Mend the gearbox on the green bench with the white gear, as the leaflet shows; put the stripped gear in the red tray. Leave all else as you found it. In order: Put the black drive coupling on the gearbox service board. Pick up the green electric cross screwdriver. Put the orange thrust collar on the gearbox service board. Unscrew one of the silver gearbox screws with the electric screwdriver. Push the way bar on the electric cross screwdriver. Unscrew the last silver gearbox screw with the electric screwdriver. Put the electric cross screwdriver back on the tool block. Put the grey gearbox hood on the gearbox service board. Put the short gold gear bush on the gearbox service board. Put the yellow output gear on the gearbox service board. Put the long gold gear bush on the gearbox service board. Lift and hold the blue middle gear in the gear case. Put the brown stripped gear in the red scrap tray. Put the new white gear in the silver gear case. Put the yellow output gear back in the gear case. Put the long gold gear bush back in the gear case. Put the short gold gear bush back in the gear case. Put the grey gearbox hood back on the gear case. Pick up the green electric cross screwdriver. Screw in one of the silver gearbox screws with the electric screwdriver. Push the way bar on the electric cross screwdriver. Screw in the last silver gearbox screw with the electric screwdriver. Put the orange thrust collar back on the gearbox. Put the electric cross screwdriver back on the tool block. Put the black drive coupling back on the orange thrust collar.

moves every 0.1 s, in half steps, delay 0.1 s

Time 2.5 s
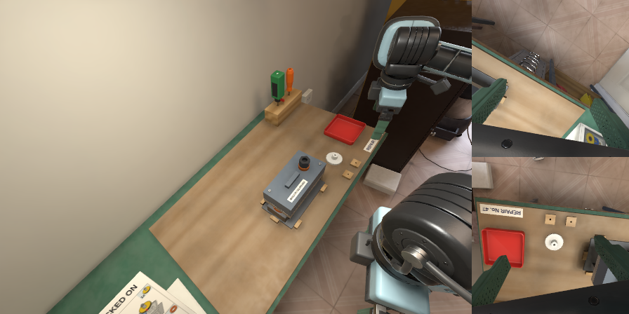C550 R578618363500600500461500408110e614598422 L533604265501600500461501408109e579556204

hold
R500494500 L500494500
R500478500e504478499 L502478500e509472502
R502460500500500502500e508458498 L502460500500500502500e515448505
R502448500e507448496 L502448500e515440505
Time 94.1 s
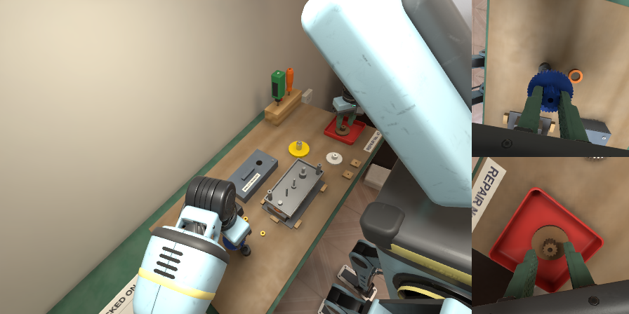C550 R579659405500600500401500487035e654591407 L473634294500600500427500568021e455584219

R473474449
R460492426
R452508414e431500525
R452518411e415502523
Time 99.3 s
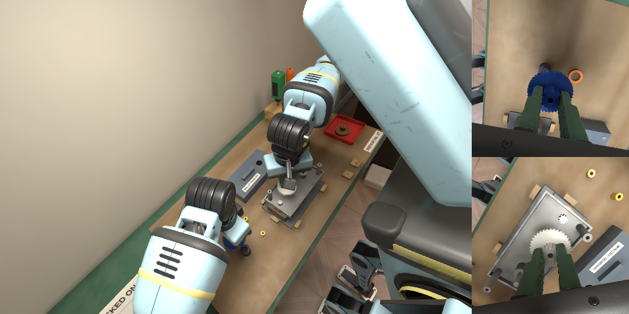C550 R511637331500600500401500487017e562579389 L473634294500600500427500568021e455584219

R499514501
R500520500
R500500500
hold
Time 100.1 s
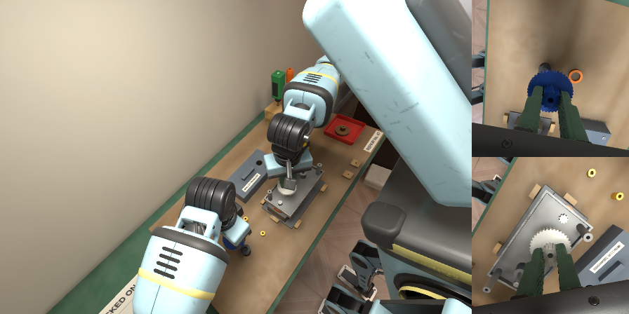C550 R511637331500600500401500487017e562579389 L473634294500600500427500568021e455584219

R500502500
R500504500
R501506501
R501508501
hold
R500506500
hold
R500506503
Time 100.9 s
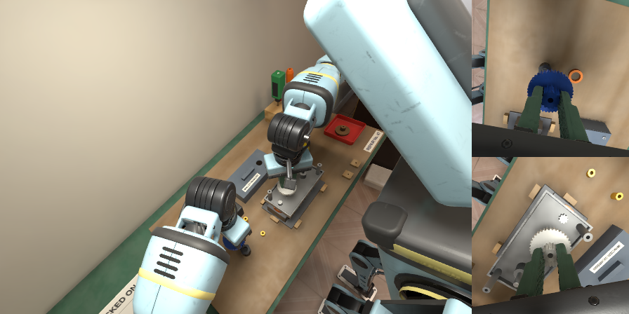C550 R511637331500600500401500487017e562579389 L473634294500600500427500568021e455584219

R503506503
R503506500
hold
R501508499
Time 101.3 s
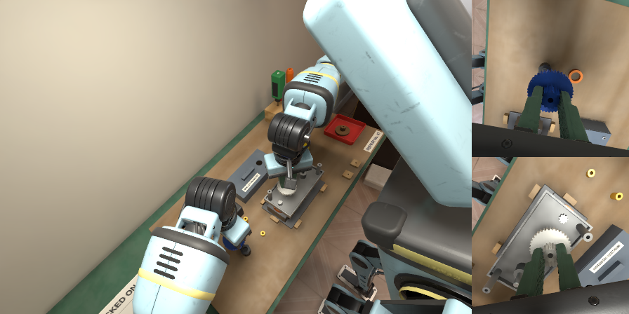C550 R511637331499600500401499487017e562579389 L473634294500600500427500568021e455584219

hold
R499506499
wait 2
R497506500
R497506503
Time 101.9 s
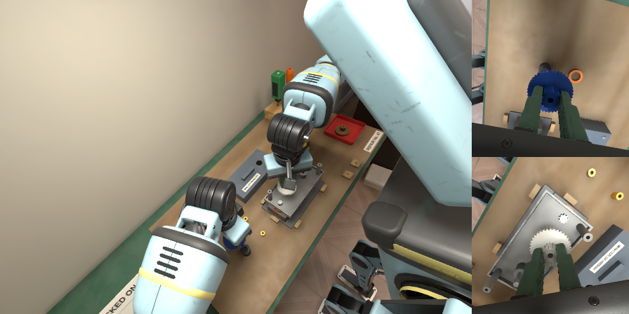C550 R511637331500600500401500487017e562579389 L473634294500600500427500568021e455584219

hold
R500506503
R501506504
R503506506
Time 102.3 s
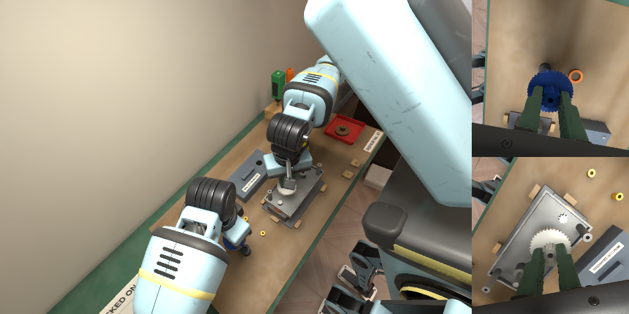C550 R511637331500600500401500487017e562579389 L473634294500600500427500568021e455584219

R504508504
R506506503
R506506500
R504508499
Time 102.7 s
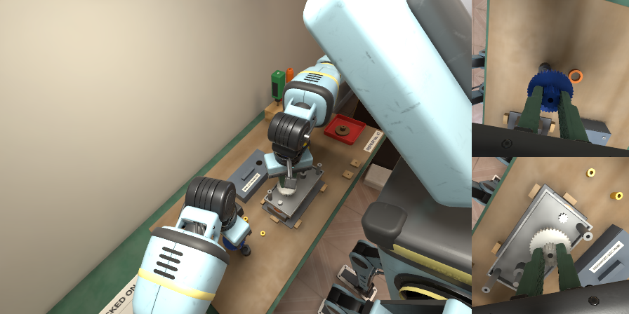C550 R511637332499600500401499487017e562579390 L473634294500600500427500568021e455584219

R503508497
R503506494
R502506493
hold
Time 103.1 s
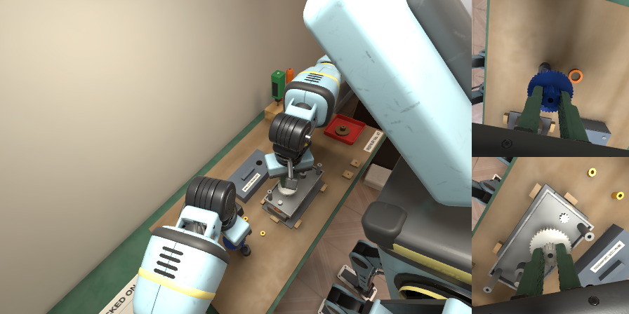C550 R511637331499600500401499487017e562579389 L473634294500600500427500568021e455584219

R497508497
R494506497
R493506498
R493506501
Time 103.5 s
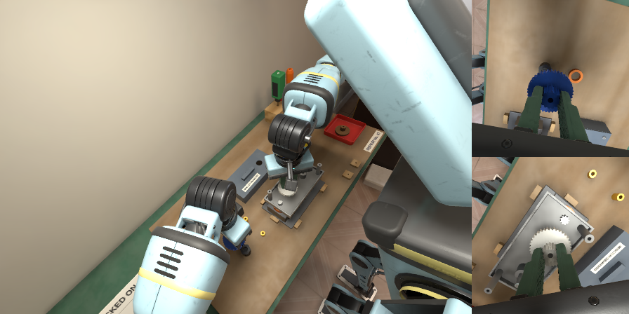C550 R511637331500600500401500487017e561579388 L473634294500600500427500568021e455584219

R500502500
R501502499
R501504499500502500500
R500506500
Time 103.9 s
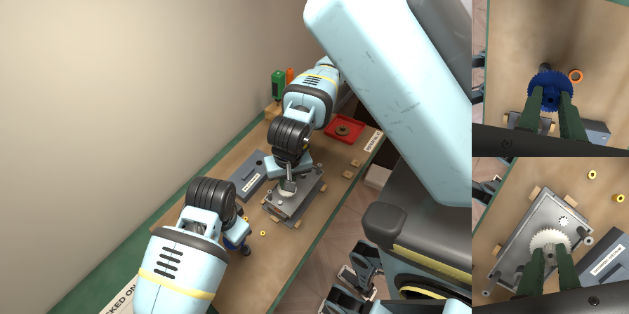C550 R511638330500600500401500487017e561580388 L473634294500600500427500568021e455584219

R500506500
R500506500
R500506500
R500508500
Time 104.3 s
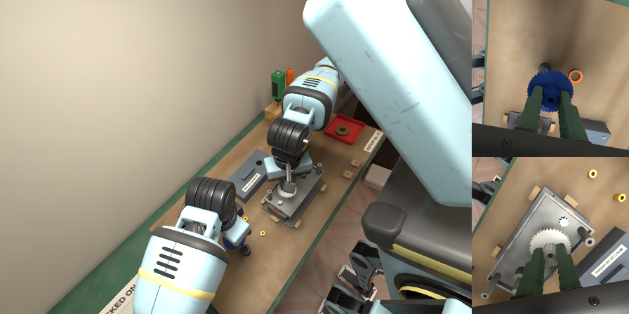C550 R511639330500600500401500488017e561580388 L473634294500600500427500568021e455584219

R500508500
R501506499
R501506499
R500508500
